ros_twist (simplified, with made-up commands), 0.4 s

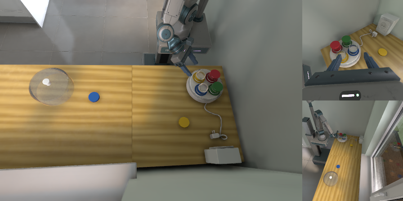R 418 4 196, 41 68 -60, 86 -51 1, 70. Camera 816 -267 827, -34 8 -94, 4 100 8

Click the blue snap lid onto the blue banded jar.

twist: {linear: {x: 0.030, y: -0.249, z: 0.000}, angular: {x: 0.02, y: -0.02, z: -0.53}}
gripper: {position: 0.070}
